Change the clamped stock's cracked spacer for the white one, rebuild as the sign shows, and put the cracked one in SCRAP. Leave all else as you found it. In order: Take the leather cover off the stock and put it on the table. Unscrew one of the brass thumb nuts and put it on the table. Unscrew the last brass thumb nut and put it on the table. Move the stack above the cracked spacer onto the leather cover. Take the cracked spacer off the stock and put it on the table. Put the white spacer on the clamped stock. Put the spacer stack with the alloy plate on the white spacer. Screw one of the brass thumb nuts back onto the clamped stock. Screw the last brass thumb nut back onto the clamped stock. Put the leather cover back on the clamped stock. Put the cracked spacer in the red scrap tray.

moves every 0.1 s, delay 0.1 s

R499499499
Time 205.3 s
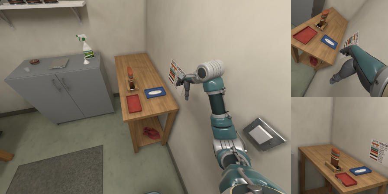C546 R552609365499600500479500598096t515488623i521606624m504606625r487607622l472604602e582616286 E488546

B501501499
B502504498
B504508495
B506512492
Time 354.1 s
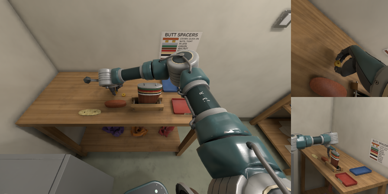C548 R456629372500600500499500600019t515528624i525562626m506562624r490540561l479539555e536556327 E482548

hold
hold
R502487498
R502471498500501500500
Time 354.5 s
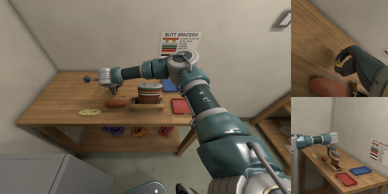C548 R456629372500600500499500600019t515528624i525562626m506562624r490541559l479541554e536555327 E482548

R502456499500505500500
R503449499500509500500
R506445498500512500500
R510446496499514500500t502507499r500501499
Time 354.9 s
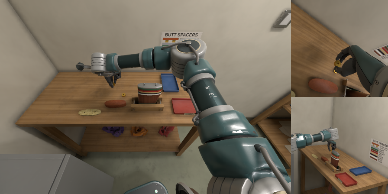C548 R457606372500600501510499599019t515528624i525562626m506562624r490541559l479541554e537544326 E482548

R519450492499515500500
R529456488500515500500t503508498m500498499l500500499
R541469485500514500500t502509498i498494498r499501498l500501499
R548482482499514500500l500501498
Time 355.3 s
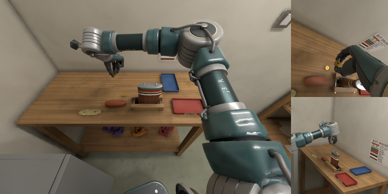C548 R465589369500600501529499596019t516528625i525562626m506562624r490542558l479541553e540535324 E482548

R553493480499515500500i498493498
R554499479499515500500r500501499
R554501480499515500500r500501499
R552503480499514499500e529494492
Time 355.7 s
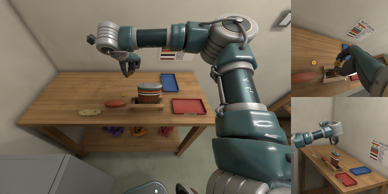C548 R486585360499600500549500587019t516528625i524562626m506562624r490543557l478542552e556532322 E482548

R543507483500512499500e521490491
R532511487500509500500e513497495
R518513493499505500500e504504500
R508511498t501507498i499494498
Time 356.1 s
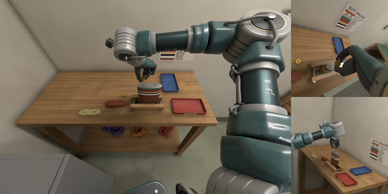C548 R502588354499600501562500578019t516528625i524562626m506562624r490543556l478542551e569529318 E482548

R502507499t500506499i499494499m500499500
Rr500499501l500500501
hold
Ri499495498r500499502l501499501
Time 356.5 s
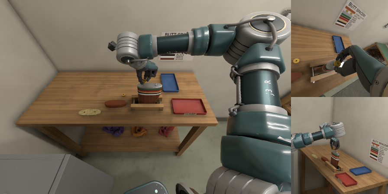C548 R503590354500600500563500578019t515528625i524562626m506562624r490542557l478542552e570530318 E482548

Rt501505499l501499501
Ri499496499m500499500r500500502l501499502
R502501499m500499500
hold
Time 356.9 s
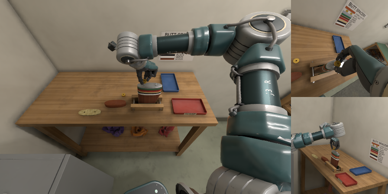C548 R503590354500600500563500578019t515528625i523562626m506562625r490542559l479540554e570530318 E482548

hold
Rt501504499i500496499m500500499r500499501l500500501
R501501500t501503499m500501500r500499502
Rl500499502
